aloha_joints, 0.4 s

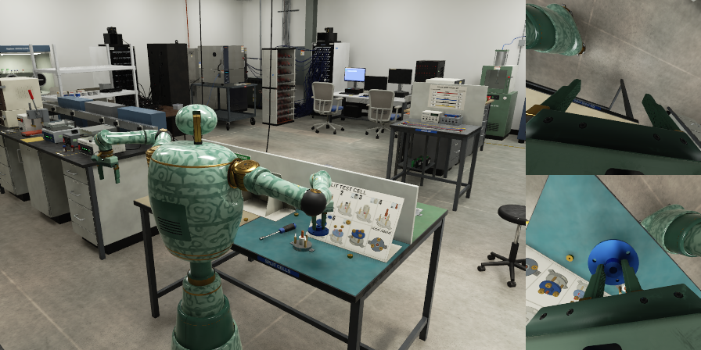R joints 111 107 -115 129 -133 106 -55, 252 -456 1084, -1 0 -100, -71 71 0, 29. L joints 98 35 80 118 44 116 -12, 31 600 1186, 0 0 -100, 0 100 0, 110. Torso joints 462. Base. Camera -1212 -1063 1839, 81 49 -31, 52 -86 -1
[1.703, 0.611, 1.392, 2.056, 0.770, 2.026, -0.212, 1.00, 1.934, 1.864, -2.016, 2.259, -2.316, 1.853, -0.952, 0.26, 0.462, 0.000, 0.000, 0.000]

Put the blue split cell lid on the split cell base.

[1.705, 0.610, 1.389, 2.062, 0.770, 2.025, -0.217, 1.00, 1.934, 1.868, -2.014, 2.257, -2.315, 1.853, -0.958, 0.17, 0.462, 0.005, 0.015, 0.000]
